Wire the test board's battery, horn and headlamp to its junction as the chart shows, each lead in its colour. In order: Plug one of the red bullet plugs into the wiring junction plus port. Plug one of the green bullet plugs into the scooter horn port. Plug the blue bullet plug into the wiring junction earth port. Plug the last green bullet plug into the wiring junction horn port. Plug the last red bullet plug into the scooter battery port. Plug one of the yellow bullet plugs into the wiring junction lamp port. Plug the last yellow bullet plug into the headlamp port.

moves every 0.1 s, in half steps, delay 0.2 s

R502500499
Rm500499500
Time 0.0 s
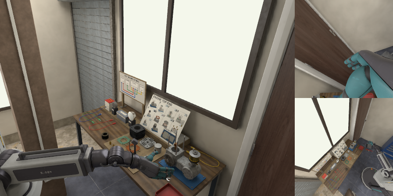C523 R527656420570527566562524425093t515490622i521603619m504605623r487605619l472601598e449643406

Ri498500500m500485501r500493502l500498501
Ri496500500m500461494r500464501l501481507
Ri495500500m501443477r501442485l504457503
Rm502450466r503440464l509440482
Rm502472471r504463462l509453467
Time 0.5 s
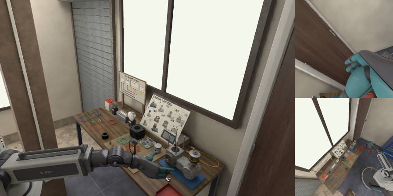C523 R527656420570527566562524425085t515490622i518603619m504577621r487582623l472590604e449643406

Rr503485473l507476471
Rm501497494l502495488
Rr500499495l502498494
R508502502t500504500i499497501m500499499r500499497
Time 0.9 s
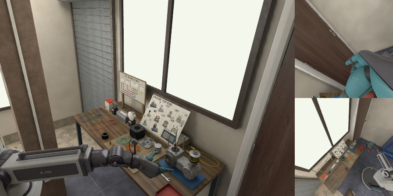C523 R527656420570527566562524425065t515490622i516603619m506538589r491533584l481534577e449643406

R518502506t500508500i499494502
R518500506t500510500i500491503
Rt500510499i500490502r500500499
Rt500510496i500490497
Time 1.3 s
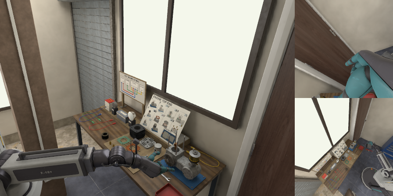C523 R529656421570527566562524425059t515494622i515600620m506536587r491531579l482532571e451643406

Rt500511489i500490491
Rt500510487i500490486
Rt501509489i501490487
Rt501509493i501490492
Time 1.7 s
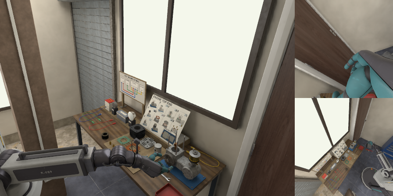C523 R530656421570527566562524425038t515508617i515587618m506536587r491531578l482532571e452643406

R504502500t502510495i502490497
Rt501510497i501491499
Rt501510499i501495500
Rt500503500i500495500
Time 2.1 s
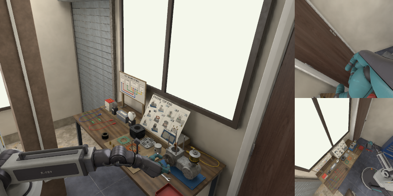C523 R530656421570527566562524425017t517522605i517572605m506536587r491531578l482532571e452643406

Rt500501500i500496500
hold
Rt500502499
Rt500500499i500498499m500500499
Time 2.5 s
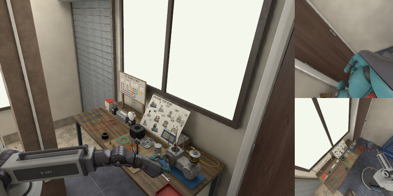C523 R530656421570527566562524425008t517528604i518566605m506536587r491531578l482532571e452643406

R502490499i500500499m499500500e500490500
R502476499t501500500i500499499m499500500e500476500
R502462499t500502500i500501500m500500501e500462500
R501452502e500452500
R501450502t500501500e500450500
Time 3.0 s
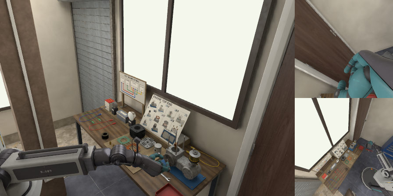C523 R530654421570527566562524425007t517528603i518565605m506536586r491531578l482532571e452641406

R502452499e500450500
R502454499e500454500
R502458499e500458500
R503462501e500460500
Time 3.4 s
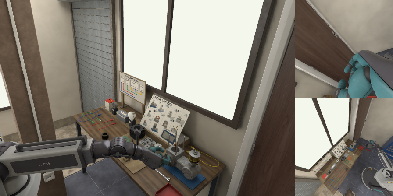C523 R530643421570527566562524425006t518530604i518565605m506536587r491531578l482532571e452630406

R503458501e502458499
R502460499e500458500
R502468499e500466500
R502484499e498480501
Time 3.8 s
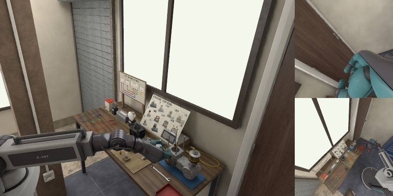C523 R530635421570527566562524425006t518530604i518565605m506536587r491531578l482532571e452621407

hold
hold
hold
hold
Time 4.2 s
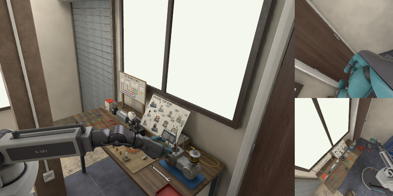C523 R530630421570527566562524425006t518530604i518565605m506536587r491531578l482532571e452617406

hold
R502498503
R505494511502496496500
R507488526503492489500
R510482539503488482500
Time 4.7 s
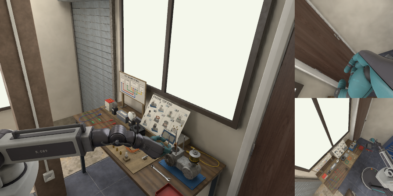C523 R530629421570527566562523425006t518530604i518565605m506536587r491531578l482532571e452617407

R510474550506486475500
R509466553509488469500
R508458551510492463500
R507456542511498460500
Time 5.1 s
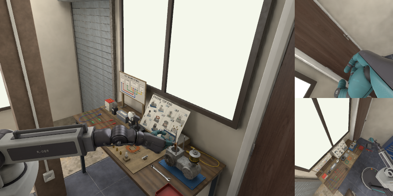C523 R531624430567515573571516432006t518530604i518565605m506536587r491531578l482532571e453619409

R507460526514510461500
R505470509515522463500
R505486490515534470500
R505512469514546484500
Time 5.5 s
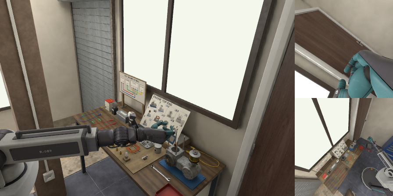C523 R533614438569490572572502431006t518530604i518565605m506536587r491531578l482532571e454624416

R501546452512556500500
R494582445509562515500
R484616447507564535500
R470642455504560553500
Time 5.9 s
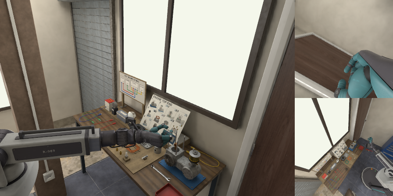C523 R533617431585478548550502413006t518530604i518565605m506536587r491531578l482532571e454631425

R454662467503554566500
R437670482503544578500
R423666500502534583500
R412654514503524585500
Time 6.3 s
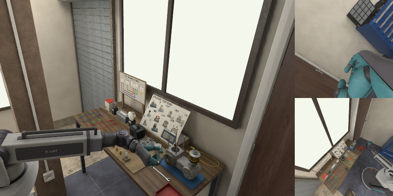C523 R527646420599508508507513401006t518530604i518565605m506536587r491531578l482532571e452640435

R409636523505516581500
R412614528505508574500
R422588529506504564500
R436566525507502550500
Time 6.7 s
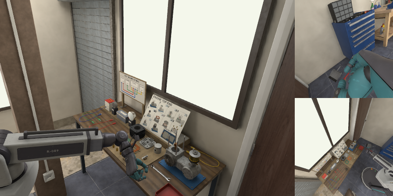C523 R506683422575565491480510403006t518530604i518565605m506536587r491531578l482532571e450646443

R457542517505500535500
R477520509503500520500
hold
R502502499502500503500
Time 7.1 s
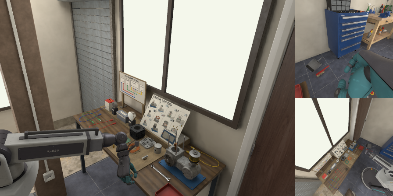C523 R493696427552585493477506403006t518530604i518565605m506536587r491531578l482532571e449650447

hold
R502500499
B501501502
B504505508
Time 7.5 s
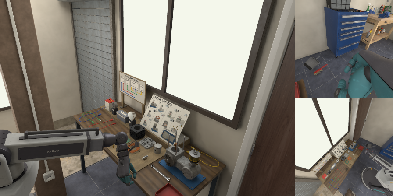C523 R493697427550586494477506403006t518530604i518565605m506536587r491531578l482532571e449649447

B509511518
B514518530
B519525540
B524531550
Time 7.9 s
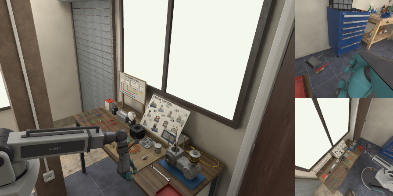C523 R493696433550586495479506402006t518530604i518565605m506536587r491531578l482532571e449649452

B528537559
B531542567
B534546573
B535548577
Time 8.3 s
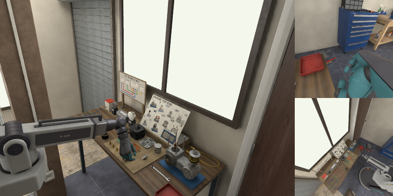C523 R490697476550587503496506400006t518530604i518565605m506536587r491531578l482532571e445649482

B536550580
B537552582
B538552582
B536550579
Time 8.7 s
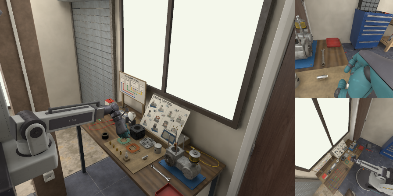C523 R475697532548587515518506402006t518530604i518565605m506536587r491531578l482532571e430649526

B534547575
B533545571
B530540564
B526535555
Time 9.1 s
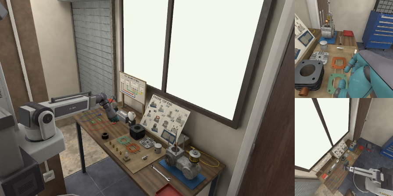C523 R447697583544587525540506409006t518530604i518565605m506536587r491531578l482532571e405649568

B522529547
B518522536
B512514525
B507508514
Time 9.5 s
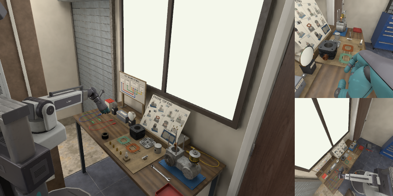C523 R425697611540587531553506415006t518530604i518565605m506536587r491531578l482532571e381649594

hold
hold
hold
R506518506
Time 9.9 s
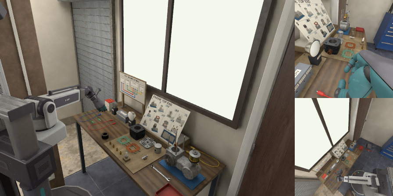C523 R416697620538587533557506418006t518530604i518565605m506536587r491531578l482532571e373649601

R511540510
R517562516
R520576518
R521582520
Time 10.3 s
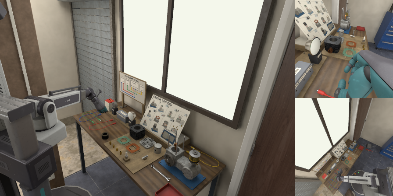C523 R418702621538586533557506418006t518530604i518565605m506536587r491531578l482532571e374653602

R521578520
R518562515
R513544511
R508522505
